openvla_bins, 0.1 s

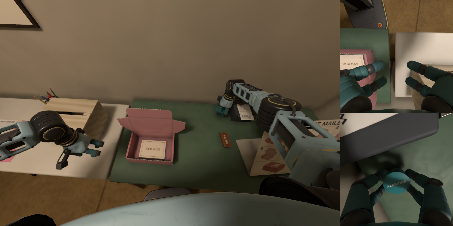R 335 -14 830, 0 57 82, -34 77 -53, 34, tips 19 -25 130, 19 26 131, -19 28 131, -19 -27 131. L -333 163 534, 0 57 82, -100 -5 4, 36, tips 19 26 110, 19 -26 111, -19 -26 110, -19 26 110. Base. Head -8 55. Camera 703, 0 -57 -82

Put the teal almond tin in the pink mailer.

125 126 115 128 128 128 45 128 128 128 128 128 128 128 128 128 128 128 128 128 128 128 128 128 128 83 128 128 128 128 128 128 128 128 128 128 128 128 128 128 128 128 128
